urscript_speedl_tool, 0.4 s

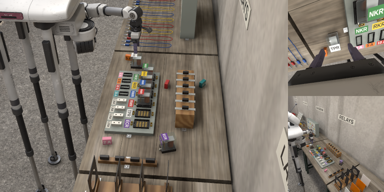R -56 1172 1899, 0 100 -2, -13 -2 -99, 74. Base. Camera 1312, -1 63 78, 100 1 0

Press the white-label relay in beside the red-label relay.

speedl(in_tool([-0.003, -0.005, 0.041, 0.00, 0.00, 0.00]), a=5)
rq_move(84)
set_base([0.000, 0.000, 0.000])
